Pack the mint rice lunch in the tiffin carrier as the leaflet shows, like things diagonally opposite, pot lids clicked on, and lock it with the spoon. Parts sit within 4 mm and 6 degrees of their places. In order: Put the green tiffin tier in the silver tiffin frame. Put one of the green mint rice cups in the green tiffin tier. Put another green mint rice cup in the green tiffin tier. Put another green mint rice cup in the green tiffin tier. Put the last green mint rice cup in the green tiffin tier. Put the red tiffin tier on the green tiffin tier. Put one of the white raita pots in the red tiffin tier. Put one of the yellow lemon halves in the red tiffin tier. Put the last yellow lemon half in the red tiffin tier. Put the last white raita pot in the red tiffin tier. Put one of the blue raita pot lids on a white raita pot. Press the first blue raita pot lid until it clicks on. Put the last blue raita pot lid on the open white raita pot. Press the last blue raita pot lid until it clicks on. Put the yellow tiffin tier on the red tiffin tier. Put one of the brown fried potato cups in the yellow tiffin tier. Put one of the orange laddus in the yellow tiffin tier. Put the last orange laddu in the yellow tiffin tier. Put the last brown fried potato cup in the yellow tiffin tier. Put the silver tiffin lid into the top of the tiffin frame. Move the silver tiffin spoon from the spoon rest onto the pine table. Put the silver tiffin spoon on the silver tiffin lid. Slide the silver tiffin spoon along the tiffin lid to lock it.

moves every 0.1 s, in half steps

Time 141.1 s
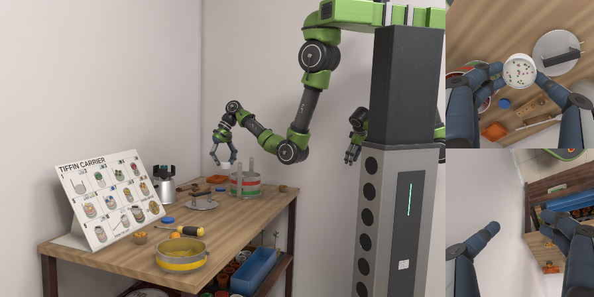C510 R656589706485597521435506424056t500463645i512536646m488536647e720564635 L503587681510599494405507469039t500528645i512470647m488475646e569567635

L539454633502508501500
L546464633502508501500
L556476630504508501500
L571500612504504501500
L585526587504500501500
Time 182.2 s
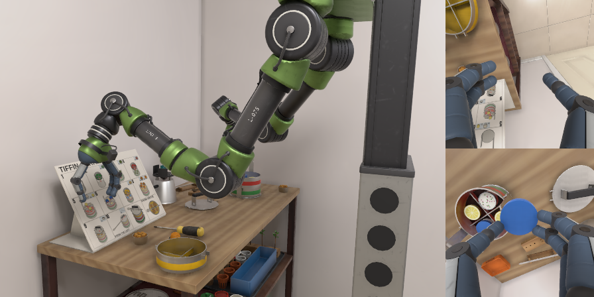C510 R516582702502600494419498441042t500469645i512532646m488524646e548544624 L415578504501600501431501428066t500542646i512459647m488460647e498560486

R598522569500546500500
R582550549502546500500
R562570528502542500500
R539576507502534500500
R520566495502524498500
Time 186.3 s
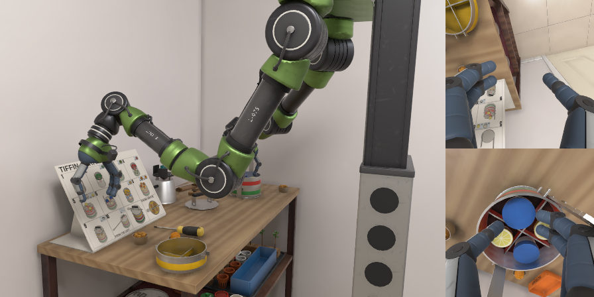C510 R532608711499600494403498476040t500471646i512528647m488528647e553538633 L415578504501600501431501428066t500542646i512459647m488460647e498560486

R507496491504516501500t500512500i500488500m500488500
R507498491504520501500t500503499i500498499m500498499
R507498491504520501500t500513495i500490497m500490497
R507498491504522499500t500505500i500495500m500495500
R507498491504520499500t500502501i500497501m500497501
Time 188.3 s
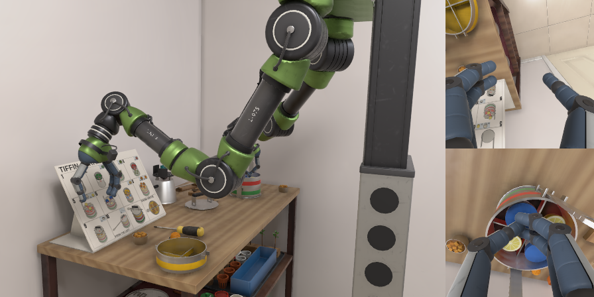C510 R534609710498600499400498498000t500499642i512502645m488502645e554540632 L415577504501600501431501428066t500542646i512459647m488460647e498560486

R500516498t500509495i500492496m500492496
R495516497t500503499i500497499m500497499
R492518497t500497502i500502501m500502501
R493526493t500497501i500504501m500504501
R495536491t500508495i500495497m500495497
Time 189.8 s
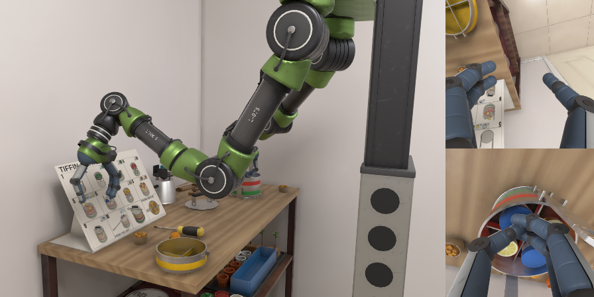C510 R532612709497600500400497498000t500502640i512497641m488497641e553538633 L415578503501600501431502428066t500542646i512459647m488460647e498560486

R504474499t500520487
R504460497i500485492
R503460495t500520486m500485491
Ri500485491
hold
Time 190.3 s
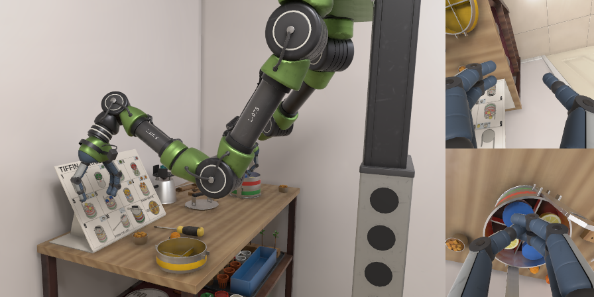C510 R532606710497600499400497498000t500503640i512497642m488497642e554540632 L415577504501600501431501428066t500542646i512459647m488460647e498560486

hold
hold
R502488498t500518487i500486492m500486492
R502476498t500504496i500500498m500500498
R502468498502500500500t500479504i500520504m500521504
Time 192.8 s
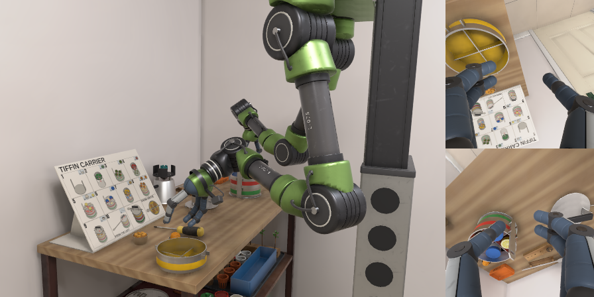C510 R529586675494600501421495439040t500471646i512528646m488528647e563563601 L473595503450586506438468428066t500542646i512459647m488460647e556566443

R451514363500460502500 L625534454506518531500
R449516364500462502500 L607536445508522529500
R449518366500462500500 L586536438510522525500
R449520366500464500500 L562534437511520519500
R449522368500464500500 L539528446510516513500
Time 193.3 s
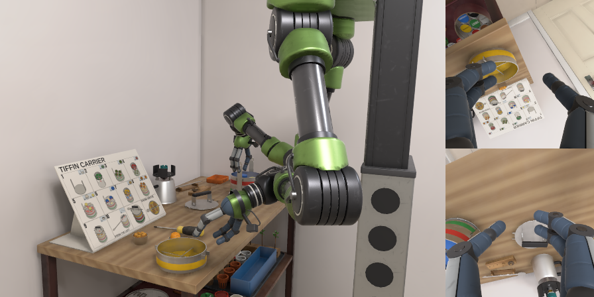C510 R518589648494600500440496420040t500471646i512528646m488528647e569568583 L491602492436574519435460435066t500542646i512459647m488460647e542551410

R449524368498466500500 L523520462507512507500
R450524370498466500500 L511510480
R450524370498468500500 L507504493500502502500
R450524370500468500500
R449526368500468500500
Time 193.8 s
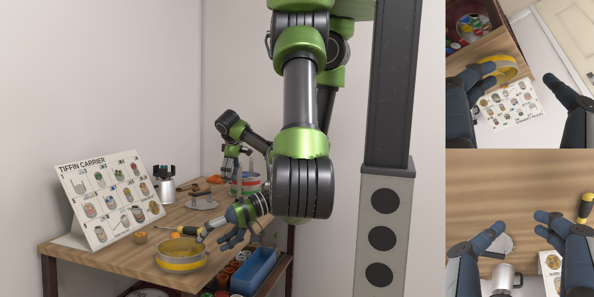C510 R507594621495600499460497408040t500471646i512528646m488528647e576570573 L493604489435572523433460437066t500542646i512459647m488460647e531546405

R449526368500468498500 L502498500
R449526368498468498500
R449526368498468500500
R450526370498470500500
R449526368500470500500
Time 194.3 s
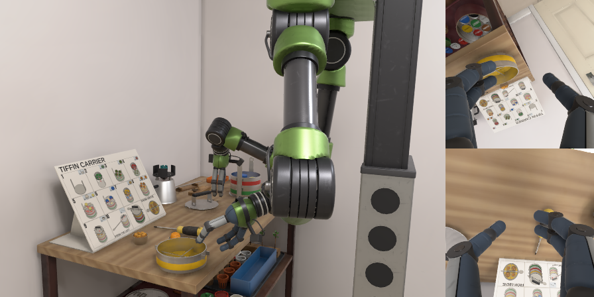C510 R496600594496600498481498402040t500471646i512528646m488528647e577570570 L493604488435572523433460437066t500542646i512459647m488460647e531546405

R449526368500470498500
R449526368500470498500
R449526368500470498500
R451526367500470500500
R451524367500470500500
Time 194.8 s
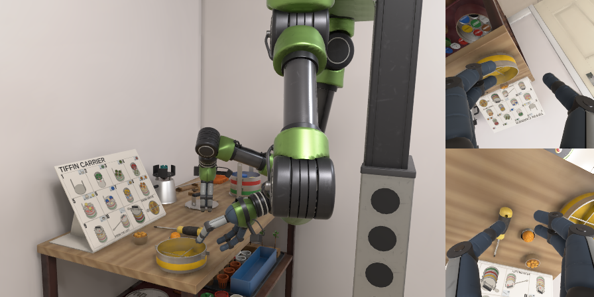C510 R485605567498600499503499400040t500471646i512528646m488528647e570570567 L493604488435572523433460437066t500542646i512459647m488460647e531546405

R453524367500470500500
R453524367500470498500
R453524367500472498500
R454524369500472498500
R456522373500472500500
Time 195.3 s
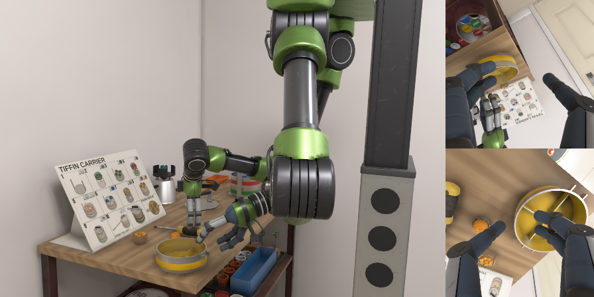C510 R475611540500600500523500403040t500471646i512528646m488528647e559567558 L493604488435572523433460437066t500542646i512459647m488460647e531546405

R462520386500474500500
R471514407500480500500
R481510436500486500500
hold
hold
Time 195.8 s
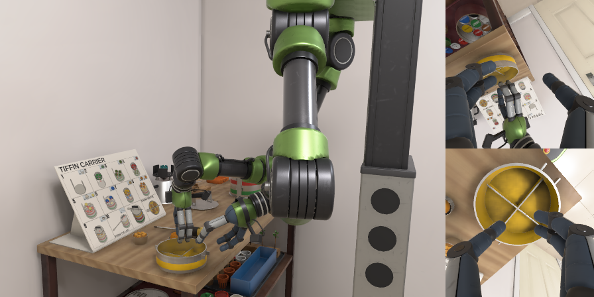C510 R469614524500600501534501406040t500471646i512528646m488528647e550562550 L493604488435572523433460437066t500542646i512459647m488460647e531546405

hold
R502498500
hold
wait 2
R505500503 L504500501
hold
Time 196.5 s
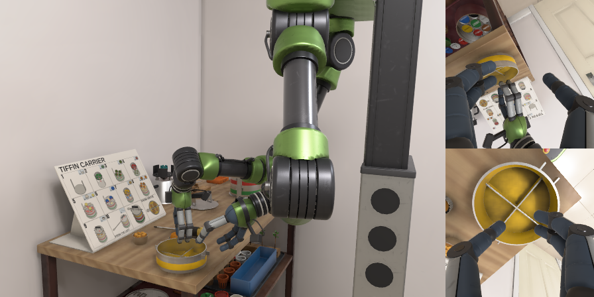C510 R469614524500600500535500406040t500471646i512528646m488528647e550562550 L493604488435572523433460437066t500542646i512459647m488460647e531546405

hold
hold
hold
R502516502
R504536501
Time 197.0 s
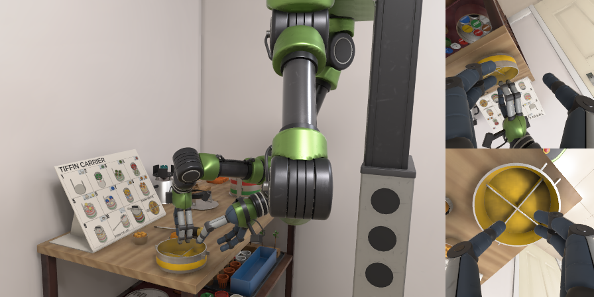C510 R469615525500600500535500406040t500471646i512528646m488528647e551563550 L493604488435572523433460437066t500542646i512459647m488460647e530546405

R504554501498500500500
R506560501
R504558501
R504554501
R502546502
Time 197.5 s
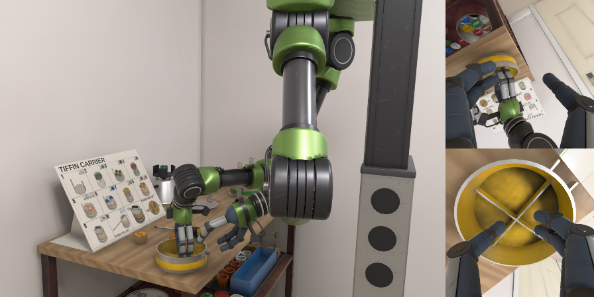C510 R470627525500600500535500406040t500471646i512528646m488528647e551563550 L493604488435572523433460437066t500542646i512459647m488460647e530546405

R502540502
R502526502
hold
hold
Rt500505500i500496500m500496500
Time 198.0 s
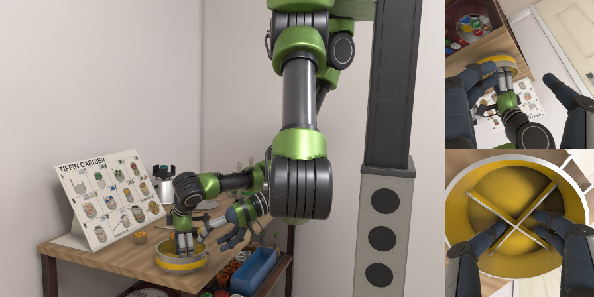C510 R470631525500600500535499406040t500471646i512528646m488528647e551563550 L493604488435572523433460437066t500542646i512459647m488460647e530546405

Rt500513500i500488500m500488500
Rm500488500
Rt500512500i500488500m500487500
Rt500502499i500499499m500498499
Rt500507496i500496497m500495497
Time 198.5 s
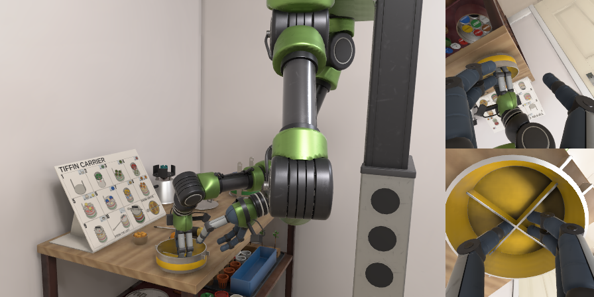C510 R470631525500600500535500406019t500482646i512518647m488518647e551563550 L493604488435572523433460437066t500542646i512459647m488460647e530546405

Rt500513494i500492496m500492496
Rt500514494i500490497m500490496
R502498500i500489497m500489497
Rt500513495m500489496
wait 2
R502480502
R503464508
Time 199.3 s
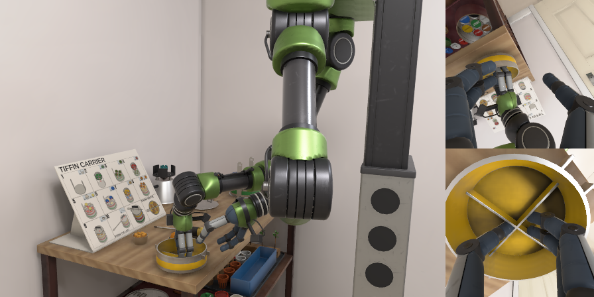C510 R470630525500600499535499406016t500484645i512517646m488517646e551563550 L493604488435572523433460437066t500542646i512459647m488460647e530546405

R508452527500504502500
R514452555500506500500
R518450586500512500500
R521448610500516500500
R525446626500520500500
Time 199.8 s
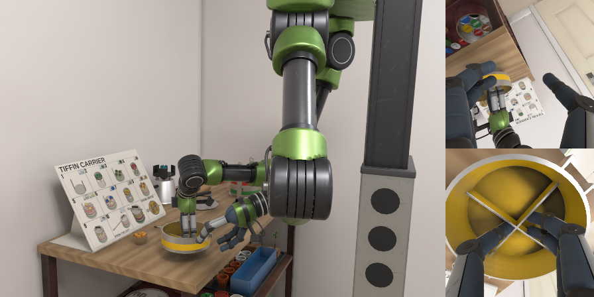C510 R473620539500600499528499404016t500484645i512517646m488517646e556565556 L493604488435572523433460437066t500542646i512459647m488460647e530546405

R528446631500522500500
R528446631502522500500
R528448631502524502500
R529448633502524502500
R531450633502524500500
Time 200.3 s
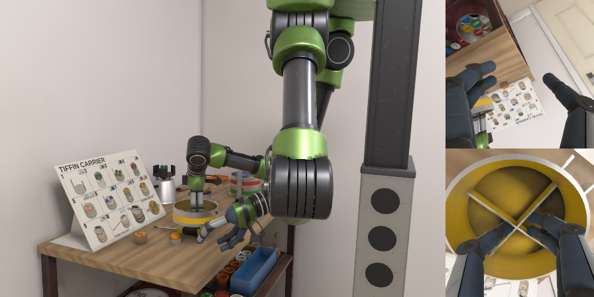C510 R478610566499600499512499401016t500484645i512517646m488517646e564568564 L493604488435572523433460437066t500542646i512459647m488460647e530546405

R533450633502526500500
R533450633500526500500
R533450633500528500500
R533452635500528500500
R534452633502528500500
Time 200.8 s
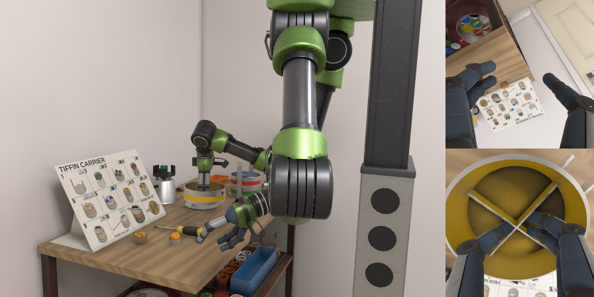C510 R485600593499600499493499400016t500484645i512517646m488517646e566569570 L493604489435572523433460437066t500542646i512459647m488460647e530546405

R535454635502528500500
R537456634502530500500
R537458634502530500500
R539458634502532500500
R539460634502532500500
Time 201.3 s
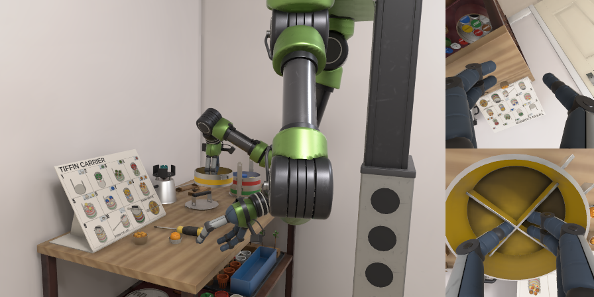C510 R492591620499600499472499404016t500484645i512517646m488517646e563568576 L493604489435572523433460437066t500542646i512459647m488460647e530546405

R541462634502532500500
R541464636502532500500
R543466635502534500500
R543470635500534500500
R545474635500536500500
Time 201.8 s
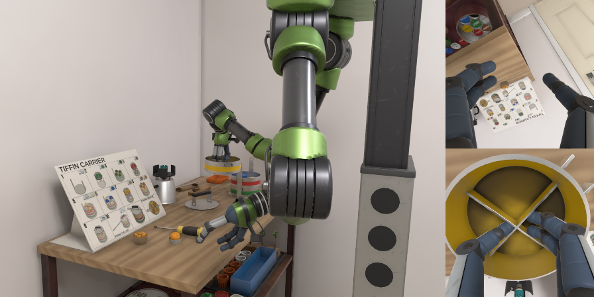C510 R500585647499600499451499413016t500484645i512517646m488517646e558565586 L493604489435572523433460437066t500542646i512459647m488460647e530546405

R545476635500536500500
R547478635502536500500
R549480635502536500500
R551484634502536500500
R551488634502536500500
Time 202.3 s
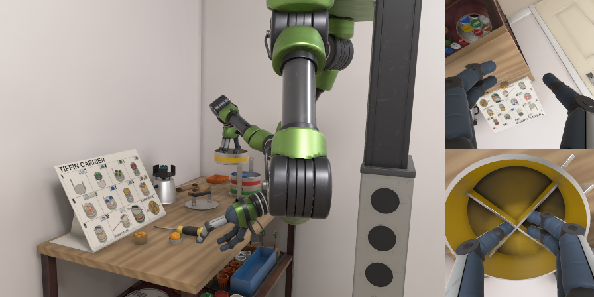C510 R510581675499600499430499429016t500484645i512517646m488517646e553559602 L493604489435572523433460437066t500542646i512459647m488460647e530546405

R551494634502538500500
R553496634502538500500t500512495i500489495
R555500634500538500500
R555504632500538500500
R554508626500536498500
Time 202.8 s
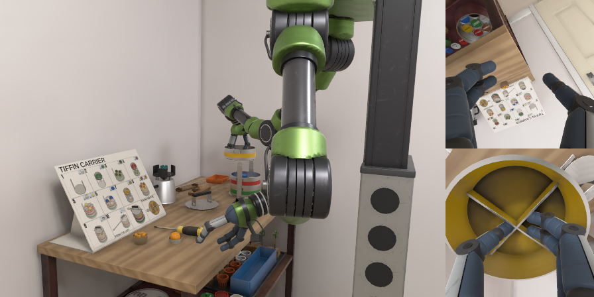C510 R521582703499600499414499450016t500484645i512517645m488517646e551548621 L493604489435572523433460437066t500542646i512459647m488460647e530546405

R550510616502534498500
R543508595502528500500
R532506568502522500500
R519502538
hold
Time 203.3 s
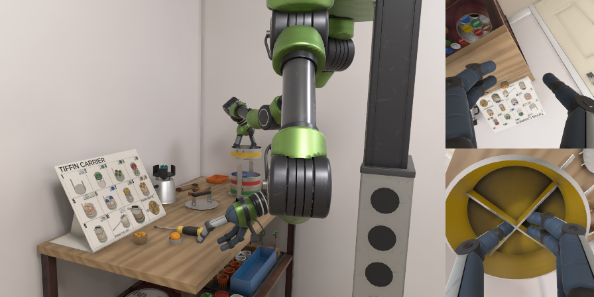C510 R528584719500600499406500465016t500484645i512517645m488517646e551534636 L493604489435572523433460437066t500542646i512459647m488460647e530546405

hold
R502496498
hold
hold
R502498498
hold
R501498496
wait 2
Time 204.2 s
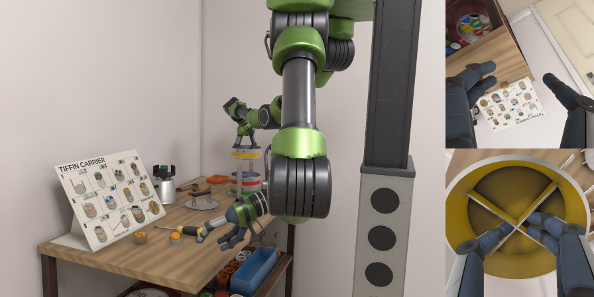C510 R528584719500600500406500465016t500484645i512517645m488517646e551534636 L493604489435572523433460437066t500542646i512459647m488460647e530546405

R499496496
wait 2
R503504495
R503514495502502502500
R503530494
R501540496
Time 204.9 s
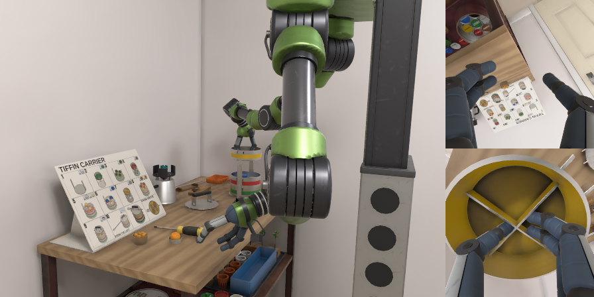C510 R528586719500600500406500466016t500484645i512517645m488517646e551535635 L493604489435572523433460437066t500542646i512459647m488460647e530546405

R502548498
R502550498
R502552498
R502552498
R502550498
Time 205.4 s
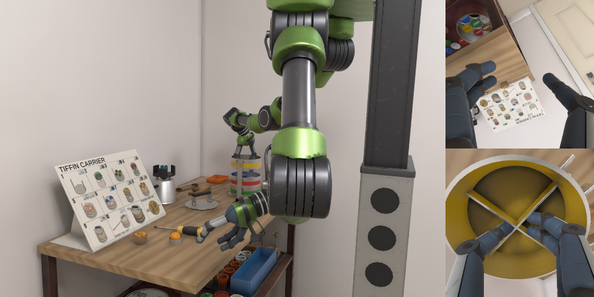C510 R529597719499600500406500466016t500484645i512517645m488517646e551535635 L493604489435572523433460437066t500542646i512459647m488460647e530546405

R500546498
R501540496
R501532496t500509497i500492498m500492497
R501520496t500503499i500497499m500497499
Rt500499500i500501500m500501500
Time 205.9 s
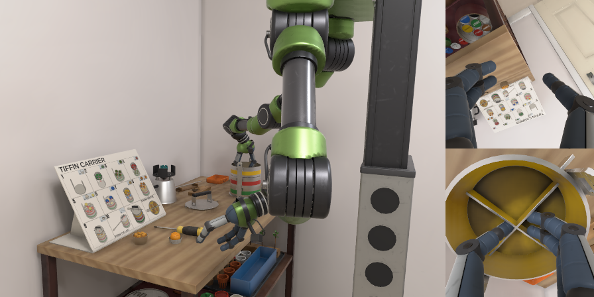C510 R529606719499600500406500466017t500483645i512517646m488518646e550533637 L493604489435572523433460437066t500542646i512459647m488460647e530546405

Rt500498500i500502500m500502500
Rt500497500i500503500m500503500
Rt500496500i500504500m500504500
Rt500493500i500507500m500506500
Ri500504500
Rm500503500
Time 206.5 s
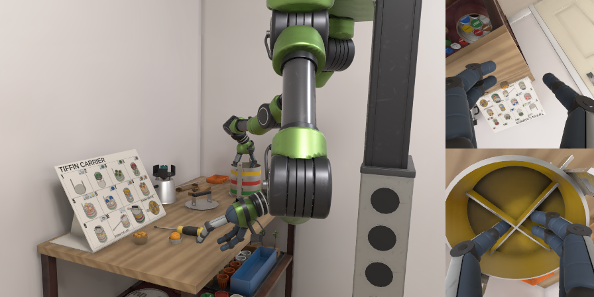C510 R528606719499600501406500466032t500475645i512524646m488524646e550533637 L493604489435572523433460437066t500542646i512459647m488460647e530546405

hold
Ri500501500
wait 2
R502474500
R502448500 L504498499
R502422500
R499412494
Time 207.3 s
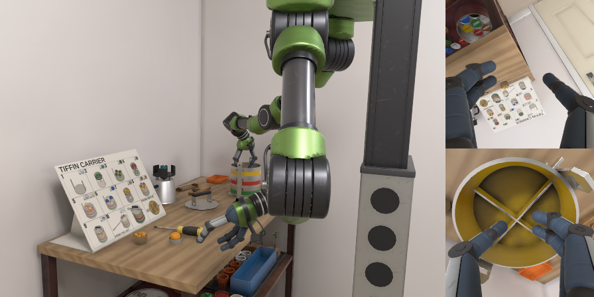C510 R528600719499600501406500466034t500474645i512525646m488525646e551534636 L494604489435572523434460437066t500542646i512459647m488460647e529546405

R485408480500496500500 L504500497
R465410463500492500500t500495500i500505500m500505500
R441428438500488500500t500486500i500513500m500514500
R425450413500484502500t500485500i500515500m500515500
R415476397500480502500
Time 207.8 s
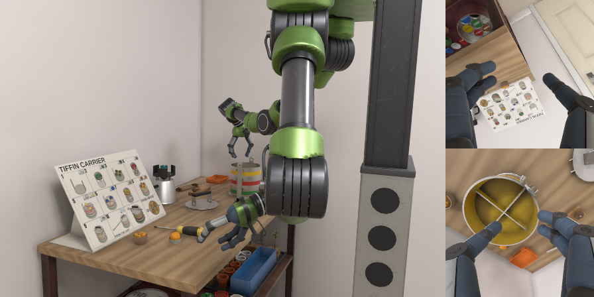C510 R520584711499600501408499461055t500463645i512535646m488535647e548539630 L494604489435572523433460437066t500542646i512459647m488460647e529546405

R414494387500478502500
R415506383500478502500
R417514380500478502500
R421520380500476502500
R423524379500476502500
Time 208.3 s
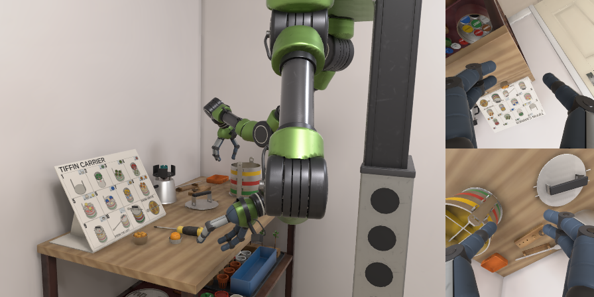C510 R502585688497600502415499447065t500458645i512541646m488541646e544549614 L494604489435572523433460437066t500542646i512459647m488460647e528546405

R427528379502476502500
R427528379503476504500
R431530378503476504500
R431530378503474504500
R433532378503474504500
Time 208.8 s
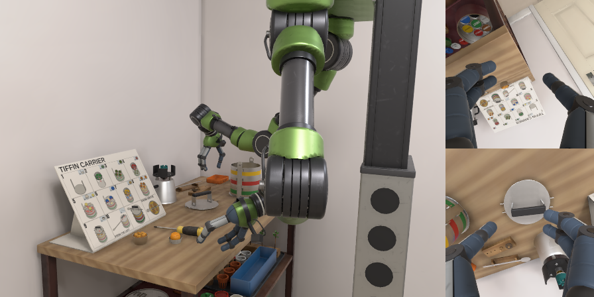C510 R487591664495600503426499433065t500458645i512541646m488541646e543556600 L494604489435572523433460437066t500542646i512459647m488460647e528546405

R433532378503474504500
R434532376501474504500
R436532376501474504500
R436530376501474504500
R438532375503474504500
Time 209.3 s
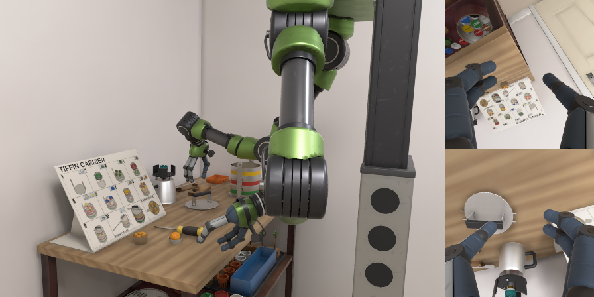C510 R472598639493600504439499420065t500458645i512541646m488541646e543559588 L494604489435572523433460437066t500542646i512459647m488460647e529546405

R438532375503474504500
R438532375503472506500
R438530375501472506500
R440530375501472506500
R440530373501472506500
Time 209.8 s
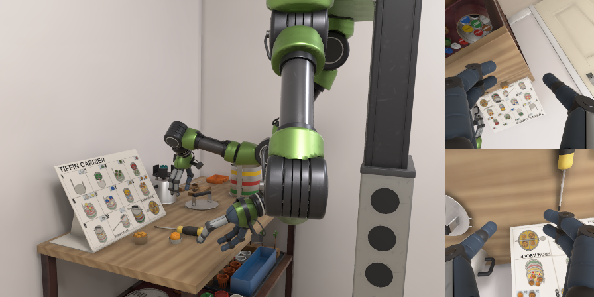C510 R459604613489599504456499410065t500458645i512541646m488541646e541560578 L494604489435572523433460437066t500542646i512459647m488460647e529546405

R440530373501472506500
R440530373501472506500
R440528375501472506500
R440528375501470506500
R440528375501470506500
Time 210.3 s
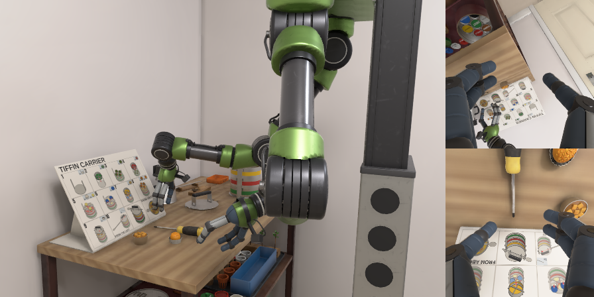C510 R446611587485599503475499403065t500458645i512541646m488541646e536558569 L494604489435572523433460437066t500542646i512459647m488460647e529546405

R441526377501470506500
R446526384501472506500
R454520403501476506500
R466514426501482504500
R480508456
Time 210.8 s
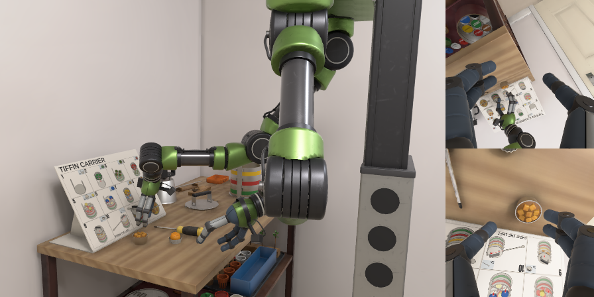C510 R434616565481598502493500400065t500458645i512541646m488541646e528552560 L494604488435572523433460437066t500542646i512459647m488460647e528546405

R493504479
R499500494498498502500
hold
hold
hold
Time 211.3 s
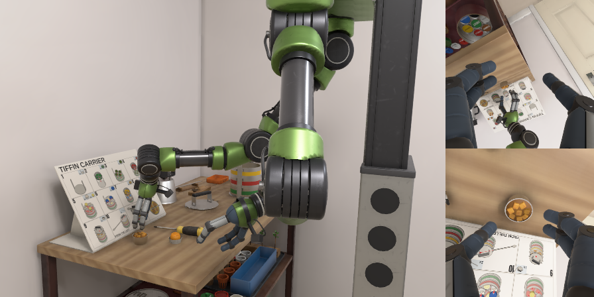C510 R433617562481598501495500400065t500458645i512541646m488541646e527551559 L494604489435572523433460437066t500542646i512459647m488460647e528546406

hold
hold
R503496504
hold
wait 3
R502516502
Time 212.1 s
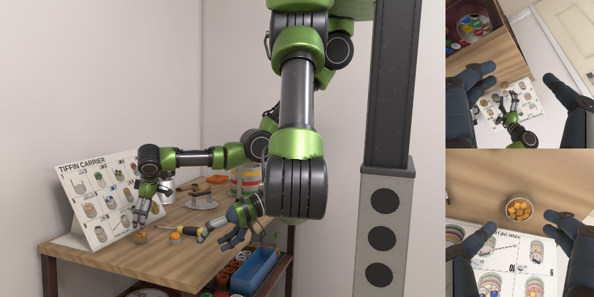C510 R433616563481598501495500400065t500458645i512541646m488541646e528551559 L494604489435572523433460437066t500542646i512459647m488460647e528546406

R503534504
R503550504
R503552504
R502548502500500500500
R504540501
